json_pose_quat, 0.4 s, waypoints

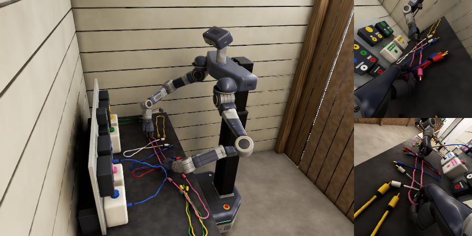R 468 -56 5, -1 0 -100, 6 100 0, 0, tips 17 44 106, 18 61 107, 6 45 63, -10 43 56, -22 42 51. L 422 290 -6, 14 -24 -96, -49 82 -28, 0, tips 32 -78 94, 30 -111 121, 5 -40 64, -10 -38 58, -22 -38 54. Base. Camera 653 1371 1014, -22 -83 -51, -97 24 2
{"right": {"position": [0.468, -0.056, 0.005], "rotation": [0.003, -0.029, -1.000, 0.002], "gripper": 0.000, "thumb": [0.017, 0.044, 0.106], "index": [0.018, 0.061, 0.107], "middle": [0.006, 0.045, 0.063], "ring": [-0.010, 0.043, 0.056], "little": [-0.022, 0.042, 0.051]}, "left": {"position": [0.422, 0.290, -0.006], "rotation": [0.038, -0.263, 0.954, -0.136], "gripper": 0.000, "thumb": [0.032, -0.078, 0.094], "index": [0.030, -0.111, 0.121], "middle": [0.005, -0.040, 0.064], "ring": [-0.010, -0.038, 0.058], "little": [-0.022, -0.038, 0.054]}, "base": [0.000, 0.000, 0.000]}

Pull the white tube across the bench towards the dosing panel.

{"right": {"position": [0.470, -0.075, 0.009], "rotation": [0.002, -0.030, -1.000, 0.002], "thumb": [0.019, 0.054, 0.099], "index": [0.019, 0.052, 0.103], "ring": [-0.011, 0.042, 0.057], "little": [-0.021, 0.041, 0.051]}, "left": {"position": [0.422, 0.292, -0.007], "rotation": [0.034, -0.260, 0.955, -0.135], "thumb": [0.032, -0.078, 0.095], "index": [0.027, -0.102, 0.124], "ring": [-0.010, -0.037, 0.059]}}
